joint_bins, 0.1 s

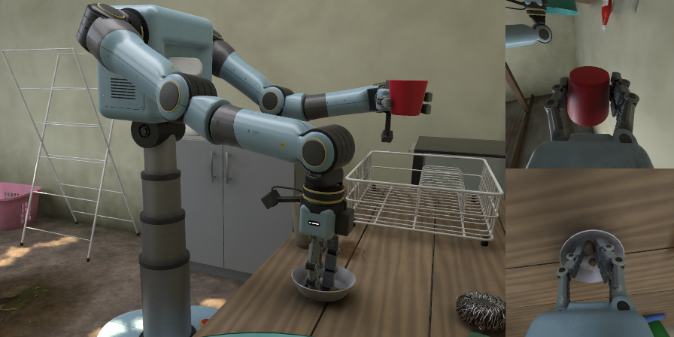R joints 60 17 25 11 -87 -11, 618 -421 15, -3 5 -100, 9 100 4, 19. L joints 55 -11 46 78 -62 -79, 713 -87 297, 35 -94 -1, 94 35 -1, 68. Torso joints 433. Camera 774 -1041 348, -40 89 -21, 91 41 0

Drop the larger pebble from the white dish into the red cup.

120 129 148 130 118 129 42 128 128 128 128 128 128 162 128
